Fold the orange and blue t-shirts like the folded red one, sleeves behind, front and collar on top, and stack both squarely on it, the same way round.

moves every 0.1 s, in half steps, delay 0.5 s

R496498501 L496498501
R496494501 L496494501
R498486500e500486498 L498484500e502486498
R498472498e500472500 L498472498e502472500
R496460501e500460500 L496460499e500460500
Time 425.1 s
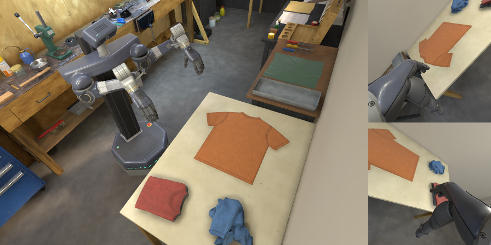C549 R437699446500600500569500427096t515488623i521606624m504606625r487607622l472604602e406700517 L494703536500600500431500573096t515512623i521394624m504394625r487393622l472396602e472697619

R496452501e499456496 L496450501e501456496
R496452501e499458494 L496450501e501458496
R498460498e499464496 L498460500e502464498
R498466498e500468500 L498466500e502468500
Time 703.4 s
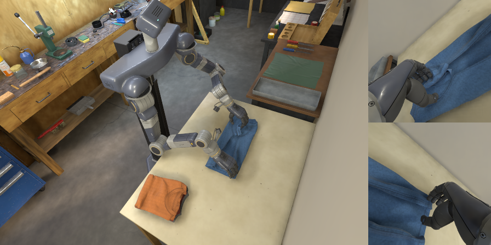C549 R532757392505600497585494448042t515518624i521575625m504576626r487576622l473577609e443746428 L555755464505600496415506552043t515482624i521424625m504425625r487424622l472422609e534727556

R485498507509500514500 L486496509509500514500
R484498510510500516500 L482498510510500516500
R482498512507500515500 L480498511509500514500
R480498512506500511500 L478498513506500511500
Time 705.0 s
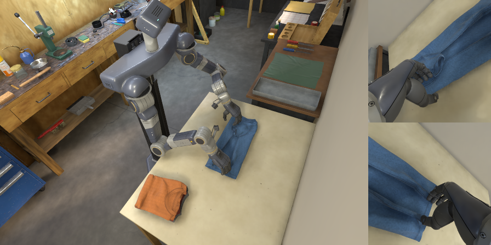C549 R523757397489599507585514448042t515518624i521575625m504576626r487576622l473577609e445745427 L546754470488599507415486551042t515482624i521424625m504425625r487424622l472422609e536726554

R494480501497490497500t499491502i500503501m500501501r500502500l500501500 L498478500497510497500t501488498i500507499m500504499r500503500l500503500
R494478501499490494500 L498476498497510495500t500508502i500498501m500500501r500498500l500498500
R496482501499492494500r500503500 L500480498497508495500
hold
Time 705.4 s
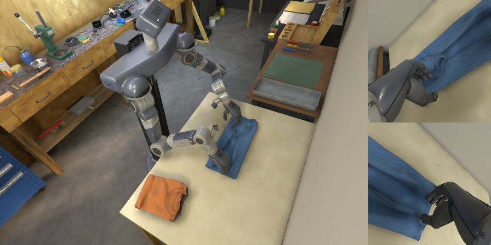C549 R522756397489599507586513450031t516526624i521571625m504572625r487572622l473574609e445745426 L545753470489599507416487553036t515478624i521427625m504427625r487428622l472426609e536726554

hold
hold
hold
R496494501500494498500 L498492498500504498500
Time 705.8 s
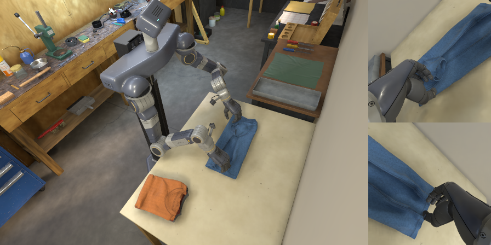C549 R522752397492600505590509456029t515526624i521570625m504571625r487572622l473574609e445745426 L546749470493600505420491559027t516472623i521430625m504429625r487429622l472427609e537724555

R494488501497488497500 L497484495497510497500
R495484503497486495500 L498480490495514495500
R495484503499484494500 L500480490497514495500
R492484502499484494500 L499482486497514495500
R492486502497482495500 L496484482495516497500
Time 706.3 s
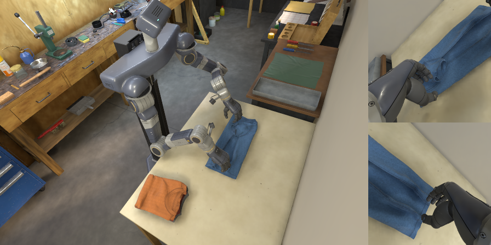C549 R522751398493600504590508458035t515522625i521572625m504572625r487573622l473574609e444745426 L546748470493600505420492560034t515478624i521428625m504428625r487427622l472426609e537724556

R493492504497480495500 L498488480495518497500
R493496504499478496500 L499492478497520497500
R491498506500476498500 L500496471498522498500
R489498506500474498500 L500500463498526498500
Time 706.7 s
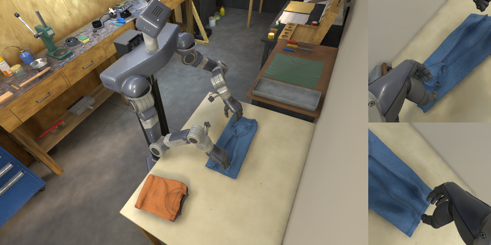C549 R521748398497600502595504468035t515522625i521572625m504572625r487573622l473574609e444745426 L546744467497600503427496568034t515478624i521428625m504428625r487427622l472426609e539722556

R489498506500474500500 L500500455500526498500
R489500506500472500500 L499498449500528500500e530478467
R487500507500472500500 L500498443500528500500e529476463
R485498507500472500500 L501500438500528500500e525478456
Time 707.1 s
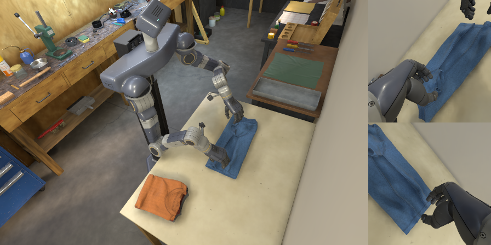C549 R520746399500600500599500484035t515522625i521572625m504572625r487573622l473574609e443745426 L546742462500600500437500578034t515478624i521428625m504428625r487427622l472426609e541721555

R485498507500470500500 L500500433498530500500e524478450
R485500507500470500500 L499500431498530500500
R486500509500470500500 L499498429500530500500
R486500509500470502500 L496500427500530500500
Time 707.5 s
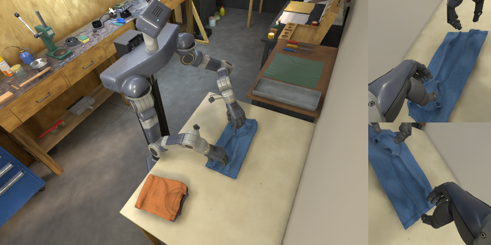C549 R518746400500600500600500505035t515522625i521572625m504572625r487573622l473574609e442745425 L546742451500600500455500589034t515478624i521428625m504428625r487427622l472426609e546717549

R487498507500470502500 L496500427498530498500
R489498506502470500500 L495500431498530498500
R489500506502470500500 L494500436498530500500
R491498506500470500500 L493500438498530500500
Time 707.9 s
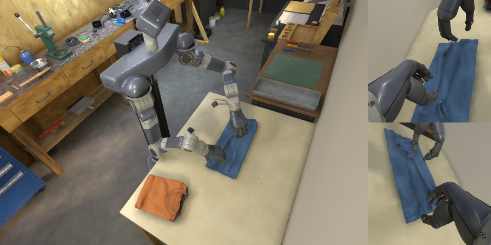C549 R515746402500600499596500528035t515522625i521572625m504572625r487573622l473574609e442745423 L547742436500600501477499597034t515478624i521428625m504428625r487427622l472426609e551712538

R493498506500472500500 L492500444498528500500e495480442
R493500506500474500500 L489500451498526500500e494480446
R495502505500478500500 L489502457498522498500
R497502503500482500500 L488506462498520498500
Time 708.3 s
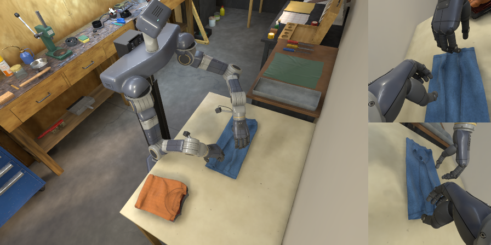C549 R512746403500600500587500549035t515522625i521572625m504572625r487573622l473574609e443744420 L546742420500600501500499600034t515478624i521428625m504428625r487427622l472426609e554707523

R497504505502484498500 L488510464498518500500
R497508505502484500500 L488514466498516500500
R497512505500484500500 L489516468498516500500
R499512506500486498500e494496489 L489518470498516500500
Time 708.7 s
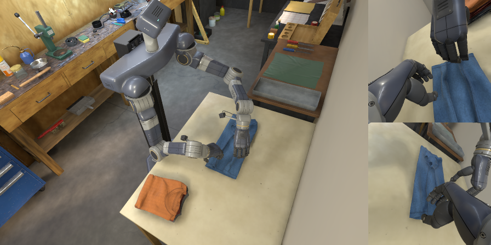C549 R511747404500600500575500567035t515522625i521572625m504572625r487573622l473574609e445743417 L544743407500600500521500598034t515478624i521428625m504428625r487427622l472426609e553703510

R499510506502488500500e491494488 L490518473500514500500
R499510504502488500500e495494489 L491518477500514498500
R499510504500488500500e495496489 L489516480498514498500
R499508504500490500500e495496489 L490516482498512500500
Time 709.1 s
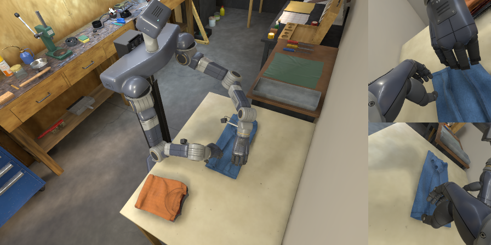C549 R511748404500600501565499576035t515522625i521572625m504572625r487573622l473574609e446742416 L542745399499600499535501594034t515478624i521428625m504428625r487427622l472426609e549702501

R499508504500490498500e495496489 L492514483498510500500
R499508504500492498500e496496491 L491512488498508500500
R500504502500496500500
L498500500500502500500
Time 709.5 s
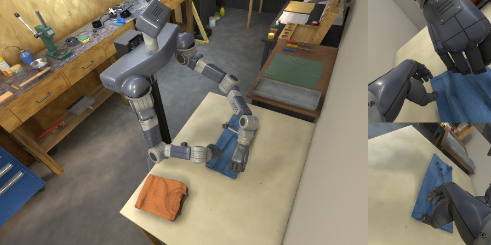C549 R511751405501600502558498582035t515522625i521572625m504572625r487573622l473574609e444741414 L540750392500600499545501589034t515478624i521428625m504428625r487427622l472426609e544701492

hold
hold
R498498502
hold
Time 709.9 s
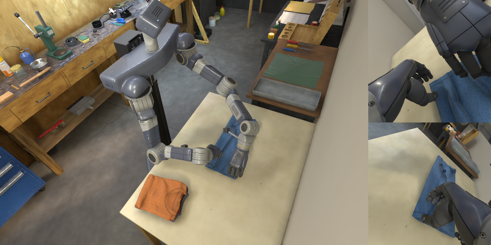C549 R511753405501600502552498585035t515522625i521572625m504572625r487573622l473574609e443741412 L538753389499600498552502586034t515478624i521428625m504428625r487427622l472426609e540700486

R499498504 L499498504
L499498506
R499498504
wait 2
R500512502 L498512502
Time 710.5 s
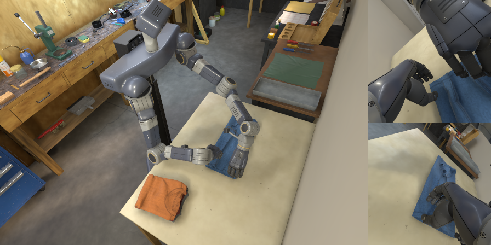C549 R511753405501600502552498585035t515522625i521572625m504572625r487573622l473574609e443740411 L538753388499600498552502585034t515478624i521428625m504428625r487427622l472426609e540700486

R500526502 L499524504
R499530504 L499530504
R501526504 L500526502500500498500
R500516502 L500514502
R498504502502500500500
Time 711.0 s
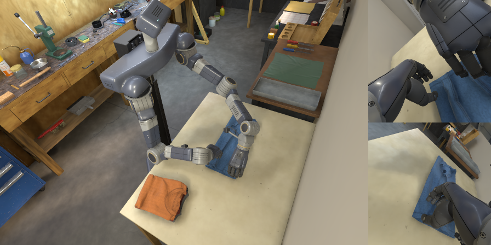C549 R511753406501600502552498585035t515522625i521572625m504572625r487573622l473574609e443740412 L538753389499600498552502585034t515478624i521428625m504428625r487427622l472426609e540700486

hold
hold
L499500504
R500502502 L499502504
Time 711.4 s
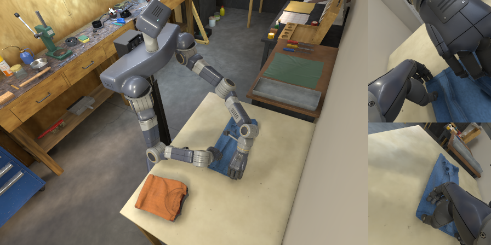C549 R511759406501600502552498585035t515522625i521572625m504572625r487573622l473574609e441742414 L538759389499600498552502585034t515478624i521428625m504428625r487427622l472426609e538702485

R500504502 L498504502
R498506502 L498504502
R498506502 L499504504
R498506502 L499506504t499501500
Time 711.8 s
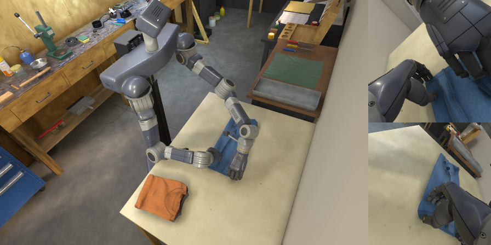C549 R511760406501600503552497585035t515522625i521572625m504572625r487573622l473574609e441742415 L539759389499600498552502585034t515478624i521428625m504428625r487427622l472426609e538702485

R500506500
R500506500
hold
hold
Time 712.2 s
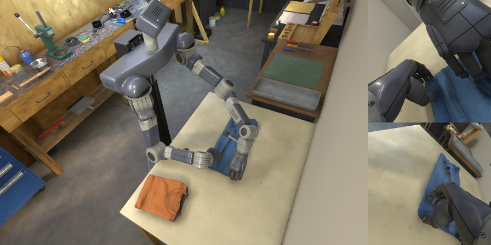C549 R511760406501600503552497585035t515522625i521572625m504572625r487573622l473574609e441742415 L538760389499600498552502585035t515478624i521428625m504428625r487427622l472426609e538703485

Rt500507500i500496501m500496501r500494500l500495500 L500506502t500496500i500505500m500505500r500505500l500505500
hold
R498506500i500495500r500494500 Li500505500m500505500r500505500l500505500
Rt500505500i500492499m500495500r500494500l500495500 Lt500496500i500506500m500505500r500505500l500505500
Rt500505500i500492499m500495500r500494500l500495500 Lt500496500i500506500m500504500r500505500l500505500
Rt500505500m500495500r500494500l500495500 Lt500496500i500506500m500504500r500505500l500505500
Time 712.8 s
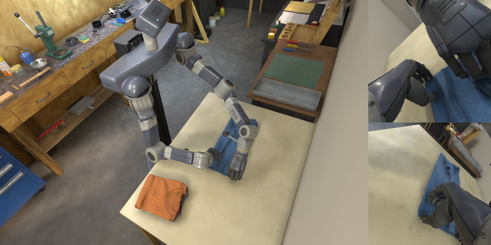C549 R511761406502600503552496586035t515522625i521572625m504572625r487572622l473574609e441742415 L538760389500600498552502585035t515478624i521428625m504428625r487427622l472426609e538703485

Rt500505500i500494500m500496501r500494500l500495500 Lt500495500i500506500m500504500r500505500l500505500
Rt500505500i500495500m500496501r500494500l500495500 Lt500495500i500506499m500504500r500505500l500505500
Rt500506500i500494500m500496501r500494500l500495500 Lt500495500i500507499m500504500r500505500l500505500
Rt500506499i500493499m500496500r500494499l500495500 Lt500494500i500506500m500504501r500505500l500505500
